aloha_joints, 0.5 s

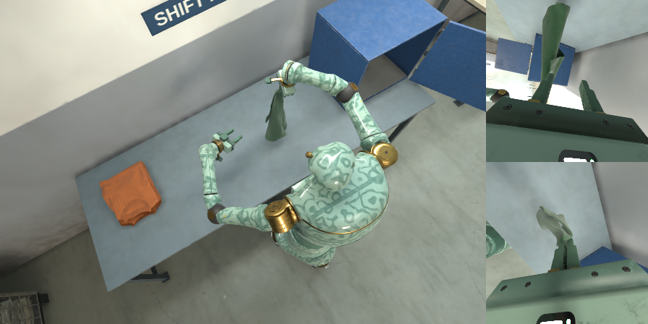R joints 99 15 -59 80 129 -147 -141, 545 -82 502, 35 1 -94, 92 -21 34, 3. L joints 49 48 -36 90 130 -70 -34, 547 189 337, 30 -86 -40, 94 33 0, 50. Torso joints 418. Base. Camera -120 364 1547, 39 -10 -92, -48 -87 -11
[0.850, 0.835, -0.629, 1.575, 2.271, -1.227, -0.598, 0.46, 1.732, 0.254, -1.036, 1.393, 2.258, -2.566, -2.461, 0.03, 0.418, 0.000, 0.000, 0.000]

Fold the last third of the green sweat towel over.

[0.811, 0.891, -0.705, 1.920, 1.862, -0.930, -0.230, 0.36, 1.731, 0.254, -1.035, 1.392, 2.258, -2.567, -2.463, 0.00, 0.418, 0.000, 0.000, 0.000]
